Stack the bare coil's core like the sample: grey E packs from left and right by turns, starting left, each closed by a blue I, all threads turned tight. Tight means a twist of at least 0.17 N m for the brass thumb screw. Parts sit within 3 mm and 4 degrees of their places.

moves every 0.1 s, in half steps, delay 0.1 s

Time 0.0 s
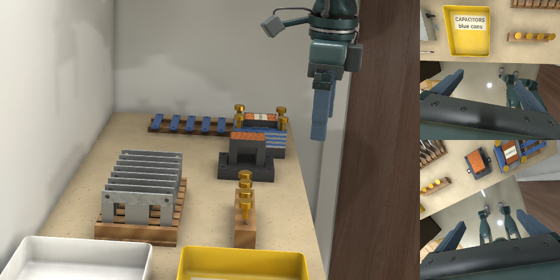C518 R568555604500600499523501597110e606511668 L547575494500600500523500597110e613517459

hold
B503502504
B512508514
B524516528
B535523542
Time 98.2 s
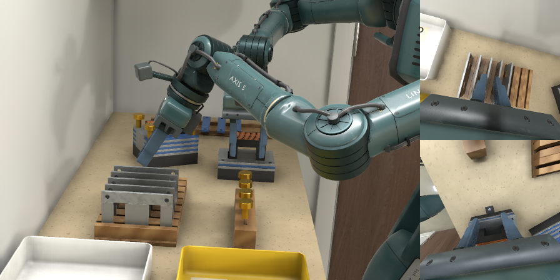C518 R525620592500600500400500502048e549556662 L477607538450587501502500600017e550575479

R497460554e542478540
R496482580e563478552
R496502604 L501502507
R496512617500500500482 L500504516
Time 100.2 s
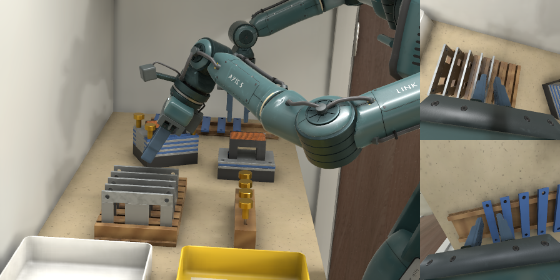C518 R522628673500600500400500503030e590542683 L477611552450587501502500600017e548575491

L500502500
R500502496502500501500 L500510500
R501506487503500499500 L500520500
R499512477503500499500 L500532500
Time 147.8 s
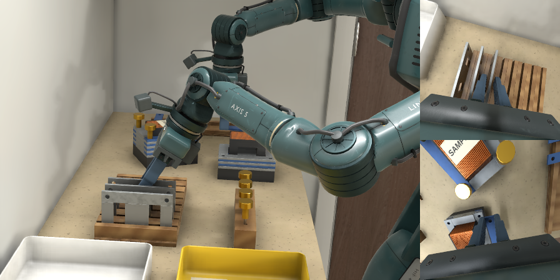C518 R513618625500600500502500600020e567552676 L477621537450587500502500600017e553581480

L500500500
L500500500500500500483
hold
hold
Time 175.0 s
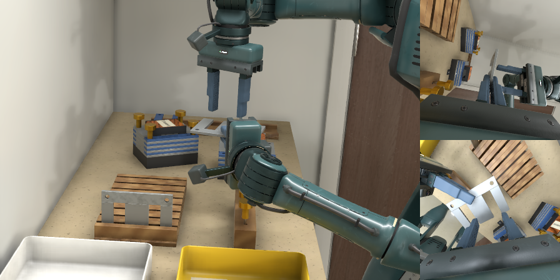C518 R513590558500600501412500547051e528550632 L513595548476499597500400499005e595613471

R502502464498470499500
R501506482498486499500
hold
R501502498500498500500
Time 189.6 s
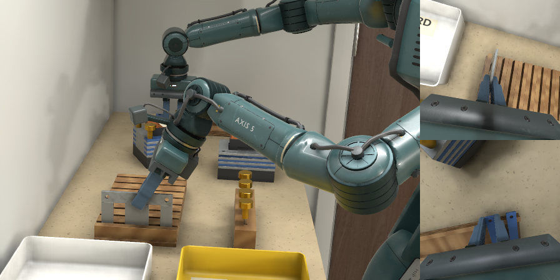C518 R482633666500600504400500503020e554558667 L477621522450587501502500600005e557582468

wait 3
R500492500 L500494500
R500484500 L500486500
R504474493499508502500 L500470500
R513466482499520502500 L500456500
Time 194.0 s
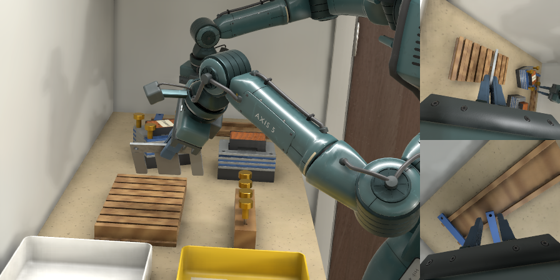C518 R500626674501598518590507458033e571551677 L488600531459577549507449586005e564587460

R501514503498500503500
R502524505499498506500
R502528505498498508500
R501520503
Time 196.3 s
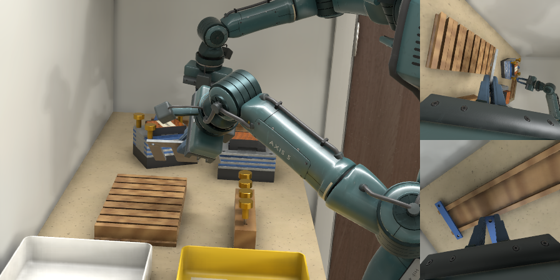C518 R501624670494598517597510479020e574550679 L496599537465559572507425565005e572594459

R517480425500414491500 L549488535558506491500
R520486420500410491500 L549488532557506493500
R522488416499406490500 L547490531555506492500
R523486414498404487500 L543490526551506492500
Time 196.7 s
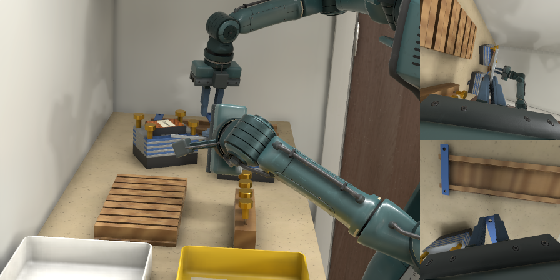C518 R505620654490599513591504540020e576548680 L506597544472526592504404528005e585605462

R523486414496404486500 L534490521542506494500
R521488418496408486500e477502492 L524492514530504496500
R521488422496414486500 L516494509517502498500
R520488433495424488500 L509498505508502498500
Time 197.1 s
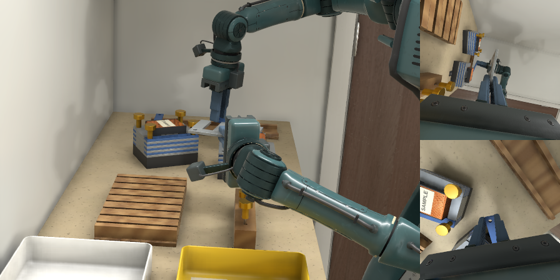C518 R510616634494600504537498593020e572549678 L513595548476500597500400500005e595613471

R516492447495440488500
R511494465498458492500
R506496478498476496500
R503498490498488499500
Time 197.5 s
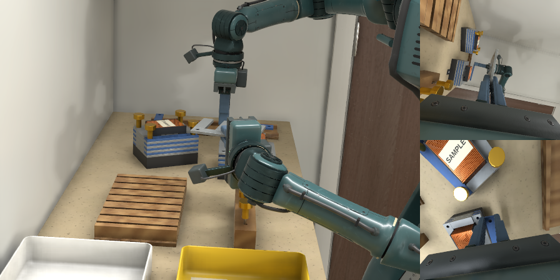C518 R513615626500600501505499600020e568551676 L513595548476499597500400499005e595613471

hold
hold
L500498500502500501500
hold
hold
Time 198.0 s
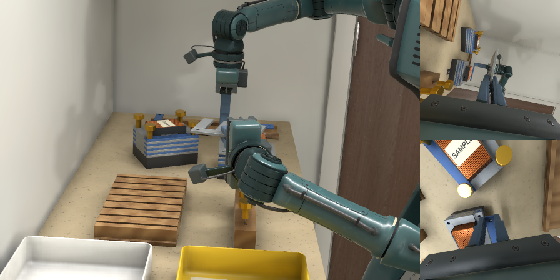C518 R513615625500600500502500600020e568551676 L513595548476499597500400499005e595613471

R501504494
R501508487
R500516475
R499522469
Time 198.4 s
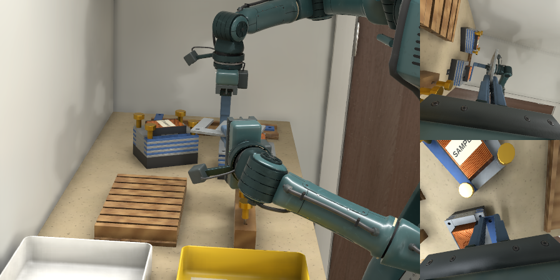C518 R513616623500600500502500600020e566552675 L513595548476499597500400499005e595613471

R501522473500502500500
R501518482
R501510489
R498506495
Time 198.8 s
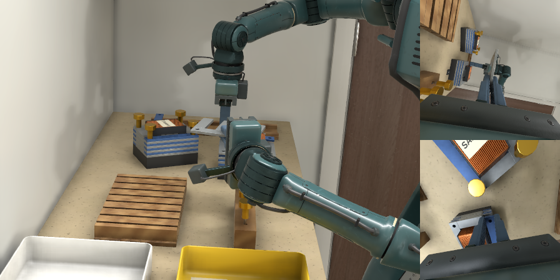C518 R513621618500600500503500600020e563554673 L513595548476499597500400499005e595613471

R499502497
hold
hold
hold
R500500500500500500510
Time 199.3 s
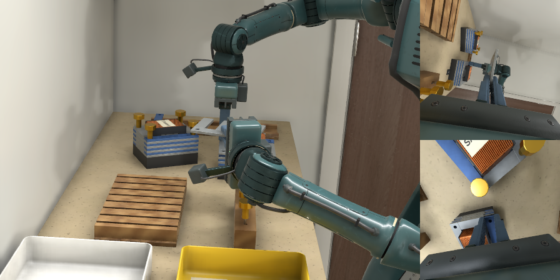C518 R513621618499600500503500600020e563555673 L513595548476499597500400499005e595613471

R500500500500500500505
hold
hold
R500498500
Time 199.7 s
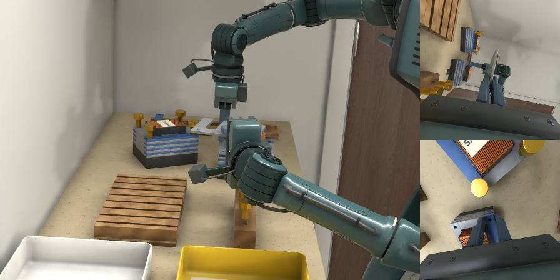C518 R513621618499600500503500600025e563555673 L513595548476499597500400499005e595613471

R500492500
R500482500
R498466499
R497450498
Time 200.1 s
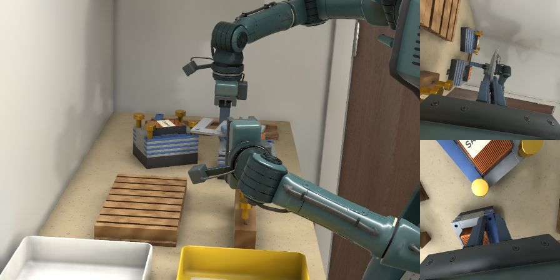C518 R513620618499600500503500600025e563554673 L513595548476499597500400499005e595613471

R494436494500496500500
R494430485500492500500e485480494
R497436464500480500500
R499448442501468498500
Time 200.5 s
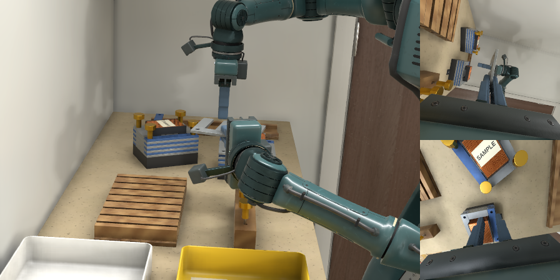C518 R512605615499600500499500600025e560550672 L513595549476499597500400499005e595613471

R501462418501454498500
R502472400500442500526
R502476386500436500500
R503480385500436500500
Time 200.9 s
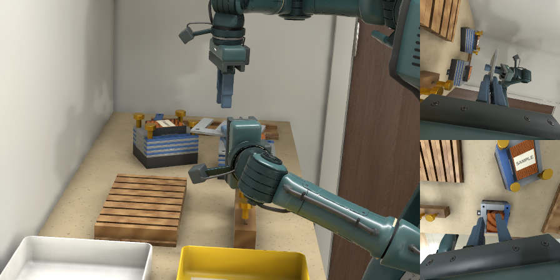C518 R512598600500600501468499595026e550551664 L513595549476499597500400499005e595613471

R503480385500436500500e431494415
R505480386501434498500
R503480385499434497500
R504482392498438499500
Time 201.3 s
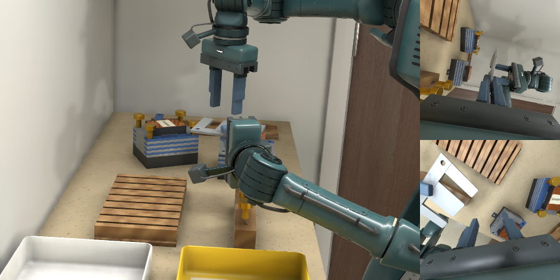C518 R513593575500600501427499569051e534551645 L513595549476499597500400499005e595613471

R503486405498448499500
R503492426500458500500
R503498451499472502500
R501500473499484502500
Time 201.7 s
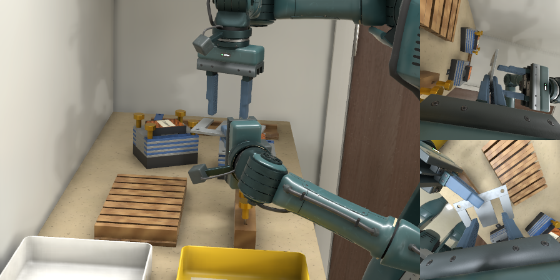C518 R513590555501600501406500535051e526550627 L513595548476499597500400499005e595613471

hold
R499500497
hold
hold
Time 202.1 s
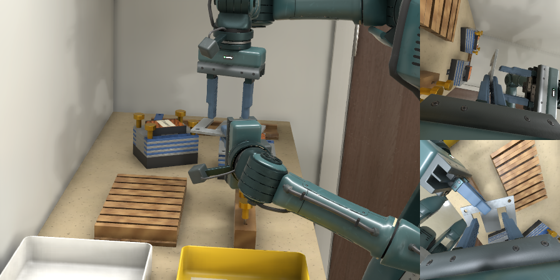C518 R513590551500600501404500528051e526550623 L513595548476499597500400499005e595613471

R500506500
R500512500
R500520500
R500522500501498498500
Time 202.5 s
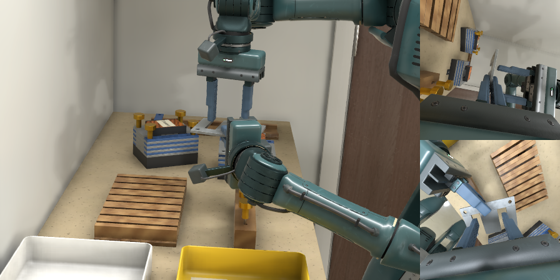C518 R513592551500600501404500528051e526550623 L513595548476499597500400499005e595613471

R502518501
R500510500500500500500
hold
hold
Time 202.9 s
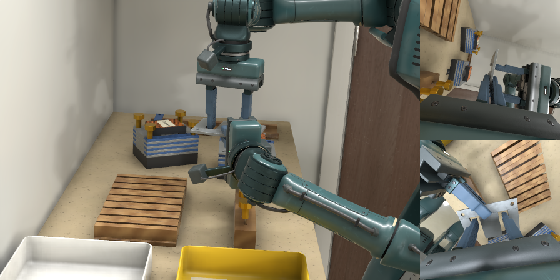C518 R513595551501600501404500528051e526552624 L513595548476499597500400499005e595613471

R500500500500500500477
hold
hold
hold
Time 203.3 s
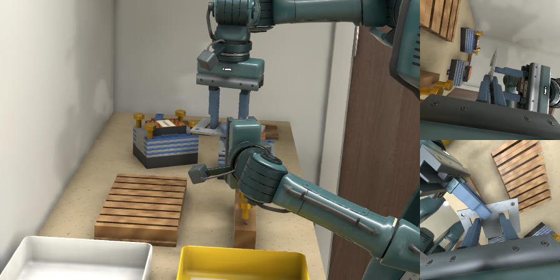C518 R513595551501600501404500528040e526552624 L513595548476499597500400499005e595613471

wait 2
L503500499500500500512
R500500500
hold
L500500500
hold
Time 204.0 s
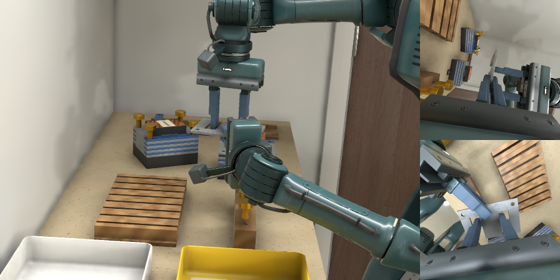C518 R513595551501600501404500527040e526552624 L513595548476499597500400499005e596613471

hold
hold
hold
R502498501 L503500495
R503498506 L505500487
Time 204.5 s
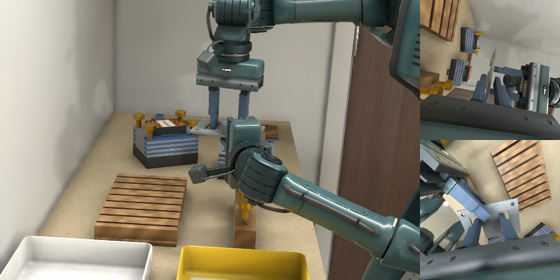C518 R513596551501600501404500528040e526552624 L513595548476499597500400499017e595613471

R505498516500502500500 L509498468
R506498526500506500500 L513492445
R508500539500518500500e511498538 L518482423
R512504553500532500500e516496553 L524470405
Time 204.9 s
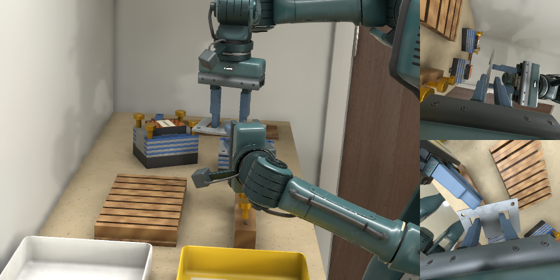C518 R514596554500600501404500530040e527553627 L515594542476499597500400499017e598612467

R514508565500550500500 L528460394
R515512575501566498500 L529454388
R514514581501580498500 L529458383
R512516585500588500500 L531470380
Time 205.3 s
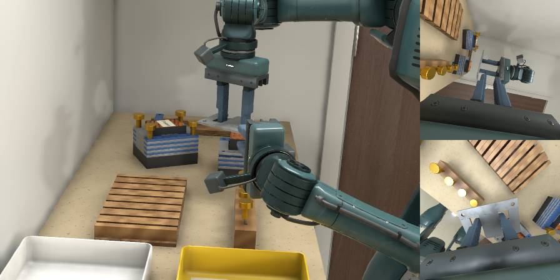C518 R517598568501600501420500561040e532553640 L520587520476499597500400499017e605609454

R512518585502592501500 L529482383
R514518586501594498500 L527492391
R513516583500592500500 L521498418
R512516585502592501500e564488566 L514500443
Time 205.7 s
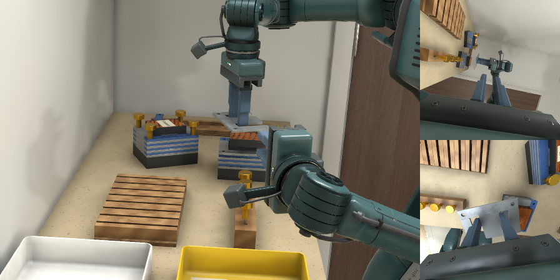C518 R520602588501600500484500599040e546555660 L527582493476500597500400500017e613602443

R512516585502592501500 L508502470
R512518585500594500500
R512518585500594500500 L499500497
R512516585500594500500
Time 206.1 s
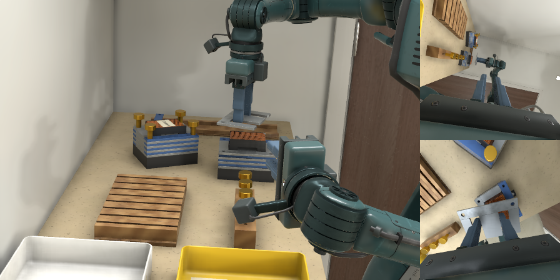C518 R522606604501600500543500590040e558553670 L529583487476499597500400499017e614601443

R512516585500592500500 L500500500
R513518583502590501500
R512522576502582501500
R509530565502570501500
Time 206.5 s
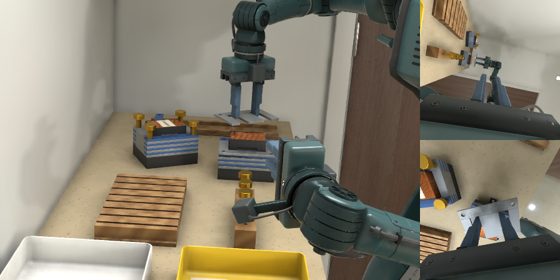C518 R525610622500600500591500542040e574548679 L529582487476499597500400499017e614601442

R505532551500556500500
R505530535500538500500
R503526520500522500500
R501520507
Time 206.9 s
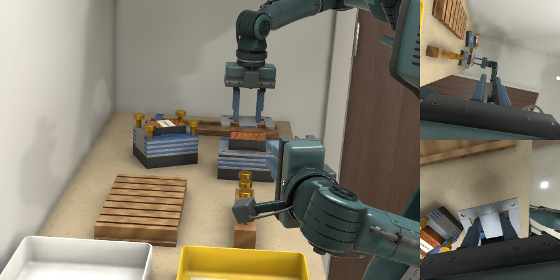C518 R526617633500600500600500501040e582545682 L529582487476499597500400499017e614601442

R502512501500502500500
R501504498
hold
hold
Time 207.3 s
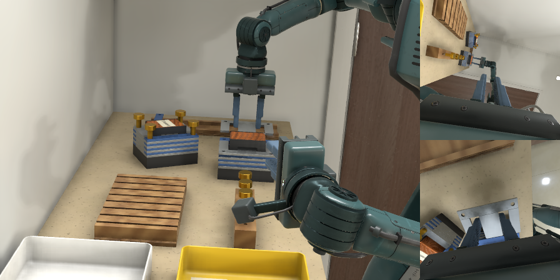C518 R526620634500600500600500497040e582545682 L529582487476499597500400499017e614601443

hold
hold
R501496498
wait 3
R499500497
R499502493
